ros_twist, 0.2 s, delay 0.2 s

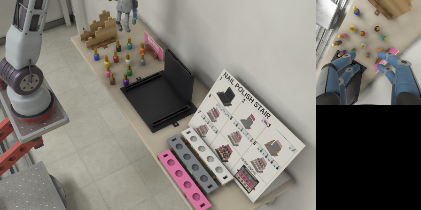R 784 113 220, -1 -1 -100, 79 61 -1, 51, tips 18 -36 147, 18 30 147, -18 30 147, -18 -30 147. Base. Camera 186 -1072 1215, 35 54 -77, 84 -54 1

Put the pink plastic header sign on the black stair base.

twist: {linear: {x: 0.131, y: 0.023, z: -0.096}, angular: {x: 0.03, y: 0.00, z: -0.71}}
gripper: {position: 0.034}
thumb: {thumb_x: 0.000, thumb_y: 0.029, thumb_z: -0.007}
index: {index_x: 0.000, index_y: -0.047, index_z: -0.012}
middle: {middle_x: 0.000, middle_y: -0.047, middle_z: -0.012}
ring: {ring_x: 0.000, ring_y: 0.047, ring_z: -0.012}
cmd_vel: {linear: {x: 0.000, y: 0.000}, angular: {z: 0.00}}
